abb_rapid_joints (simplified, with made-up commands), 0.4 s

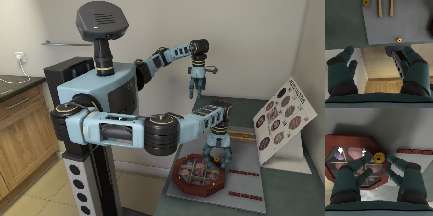R joints 89 0 -98 71 -91 86 -117, 469 54 64, 1 -8 -100, 99 15 0, 32, tips 18 -24 131, 19 24 131, -19 24 131, -19 -24 131. L joints 108 94 -85 130 -76 108 -52, 322 360 224, 0 0 -100, 0 -100 0, 106, tips 19 61 131, 19 -61 131, -19 -61 131, -19 61 131. Torso joints 691. Base. Camera 544 -682 662, -33 83 -44, 94 35 -4
T_ROB_R: MoveAbsJ [88.6,-0.5,-98.4,71.1,-90.7,85.9,-116.7], v10, fine, tool0;
T_ROB_R: g_MoveTo 31.8;
T_ROB_R: Set_thumb [18.2,-23.7,131.1];
T_ROB_R: Set_index [18.6,24.3,130.8];
T_ROB_R: Set_middle [-18.6,23.8,131.0];
T_ROB_R: Set_ring [-18.6,-23.6,131.2];
T_ROB_L: MoveAbsJ [107.6,94.3,-84.6,130.0,-75.9,108.5,-51.9], v10, fine, tool0;
T_ROB_L: g_MoveTo 105.8;
T_ROB_L: Set_thumb [18.8,61.0,131.3];
T_ROB_L: Set_index [18.6,-61.1,131.0];
T_ROB_L: Set_middle [-18.6,-61.2,131.2];
T_ROB_L: Set_ring [-18.6,61.1,131.2];
Set_torso [690.7];
Set_base [0.0,0.0,0.0];

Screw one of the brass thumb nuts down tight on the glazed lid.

T_ROB_R: MoveAbsJ [89.0,-0.6,-98.8,71.1,-92.7,83.1,-161.3], v40, fine, tool0;
T_ROB_R: g_MoveTo 31.9;
T_ROB_R: Set_thumb [18.1,-23.7,131.1];
T_ROB_R: Set_index [18.6,24.4,130.8];
T_ROB_R: Set_middle [-18.6,23.2,130.7];
T_ROB_R: Set_ring [-18.6,-23.8,131.2];
T_ROB_L: g_MoveTo 106.0;
T_ROB_L: Set_thumb [18.9,60.8,131.3];
T_ROB_L: Set_index [18.6,-61.2,130.9];
T_ROB_L: Set_middle [-18.6,-61.4,131.2];
T_ROB_L: Set_ring [-18.6,60.7,131.1];
Set_base [-0.1,-0.2,0.0];
